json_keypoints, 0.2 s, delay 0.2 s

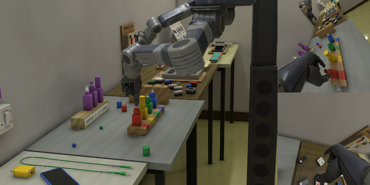R 539 -371 171, 0 0 -100, 88 -48 0, 47, tips 15 4 124, 15 89 125, 6 43 74, -10 40 66, -22 39 60. L 369 199 133, 0 -1 -100, -42 91 0, 13, tips 15 -27 124, 16 -67 125, 7 -43 74, -9 -41 66, -22 -39 59. Base. Camera -116 1641 576, 30 -92 -26, -95 -30 -4
{"right": {"points": [538.7, -371.2, 290.5, 509.8, -354.6, 170.5, 568.6, -386.6, 170.6], "thumb": [15.2, 4.4, 124.0], "index": [14.8, 89.3, 125.3], "middle": [6.4, 43.4, 74.4], "ring": [-9.7, 39.9, 66.2], "little": [-21.6, 38.7, 59.7]}, "left": {"points": [369.2, 199.4, 253.1, 361.8, 213.6, 133.1, 375.6, 184.0, 133.2], "thumb": [15.2, -27.3, 124.1], "index": [15.5, -66.6, 124.9], "middle": [6.5, -43.4, 73.9], "ring": [-9.5, -40.7, 65.5], "little": [-21.6, -39.4, 59.1]}, "base": [0.0, 0.0, 0.000]}

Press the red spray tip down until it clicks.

{"right": {"points": [538.6, -371.4, 290.6, 509.8, -354.9, 170.5, 568.3, -386.7, 170.6], "thumb": [14.9, 5.2, 124.3], "index": [14.8, 89.2, 124.9], "middle": [6.4, 43.5, 74.6], "ring": [-10.0, 40.0, 65.8], "little": [-21.4, 38.7, 59.7]}, "left": {"points": [369.0, 199.2, 249.4, 362.5, 211.7, 129.4, 374.8, 185.4, 129.5], "thumb": [15.2, -31.3, 124.1], "index": [15.5, -63.7, 124.9], "middle": [5.8, -43.2, 73.2], "ring": [-9.5, -40.7, 65.6], "little": [-21.5, -38.7, 58.6]}, "base": [0.1, 0.0, 0.000]}
